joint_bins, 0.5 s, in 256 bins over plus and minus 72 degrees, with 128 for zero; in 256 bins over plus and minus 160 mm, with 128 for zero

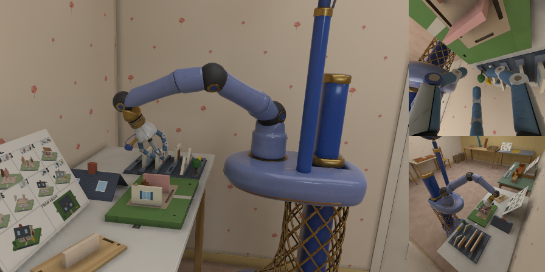R joints 130 -61 126 76 24 92 59, 480 110 142, -42 -38 -82, 50 -85 14, 42, tips 0 -29 147, 25 15 146, -25 14 146. Torso joints 561. Base. Camera 157 1310 522, 12 -96 -24, -99 -14 5

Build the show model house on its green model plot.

129 135 125 156 108 92 91 76 128 128 128 128 128 128 128 128 128 127 128 128 128
